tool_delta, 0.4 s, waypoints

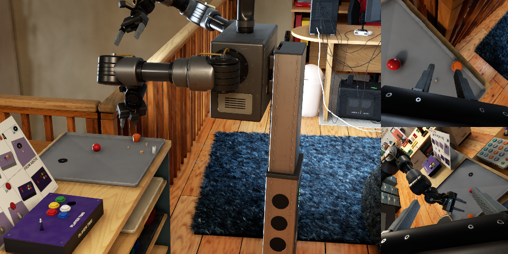R -262 486 2285, -30 57 -77, -75 36 56, 110. L -260 819 2195, -23 82 52, 91 0 40, 42. Camera 1784, 0 36 93, 100 0 0

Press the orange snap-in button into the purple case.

R501500500 L518543538493500510500
